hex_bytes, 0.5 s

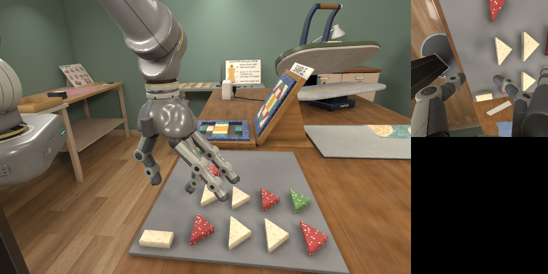R -80 263 436, 1 100 1, 91 0 -41, 60, tips 0 -43 176, 30 125 157, 0 41 178, -30 124 157. Base. Camera 340, -1 36 93, 100 4 0

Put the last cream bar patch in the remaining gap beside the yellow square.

3BF8F68E080580A4F899F800800800800800800800800800800800800800800800
